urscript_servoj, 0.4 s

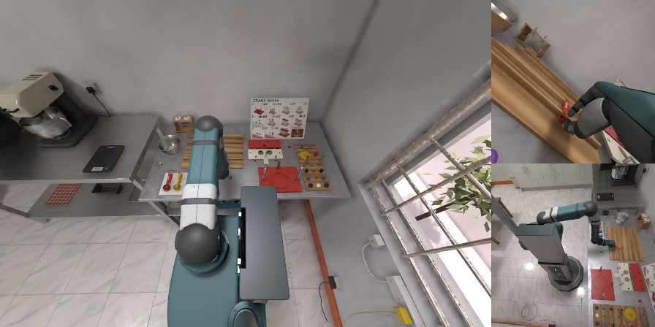R joints 89 70 106 -58 1, 88 -581 51, 2 -42 -91, 1 -91 42, 4, tips 15 33 124, 16 60 126, 7 44 74. Torso joints 779. Base. Head -90 53. Camera -60 98 922, 0 -60 -80, -100 0 0
servoj([1.5501, 1.2210, 1.8584, -1.0178, 0.0165])
rq_move(245)
set_thumb([0.015, 0.033, 0.124])
set_index([0.016, 0.060, 0.126])
set_middle([0.007, 0.044, 0.074])
set_torso([0.779])
set_base([0.000, 0.000, 0.0000])
set_head([-1.5720, 0.9253])

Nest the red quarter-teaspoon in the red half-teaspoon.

servoj([1.5444, 1.2680, 1.8204, -1.0273, 0.0209])
set_index([0.016, 0.061, 0.126])
set_middle([0.006, 0.044, 0.073])
